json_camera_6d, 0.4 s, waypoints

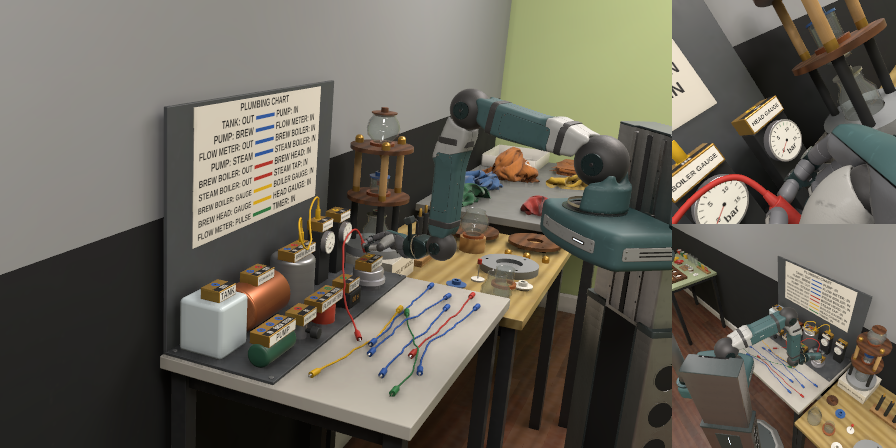R 67 61 2178, -97 23 8, 2 -26 97, 2, tips 19 34 106, 19 56 108, 6 45 62. Base. Camera 777, 6 -96 -27
{"arm": {"position": [0.067, 0.061, 2.178], "rotation": [-0.248, -0.938, -0.244, 0.021, -0.257, 0.966], "gripper": 0.002, "thumb": [0.019, 0.034, 0.106], "index": [0.019, 0.056, 0.108], "middle": [0.006, 0.045, 0.062]}, "base": [0.000, 0.000, 0.000]}

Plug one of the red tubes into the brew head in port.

{"arm": {"position": [0.068, 0.061, 2.178], "rotation": [-0.247, -0.938, -0.244, 0.020, -0.257, 0.966], "gripper": 0.000, "thumb": [0.019, 0.038, 0.103], "index": [0.021, 0.047, 0.102], "middle": [0.006, 0.045, 0.063]}, "base": [0.000, 0.000, 0.000]}
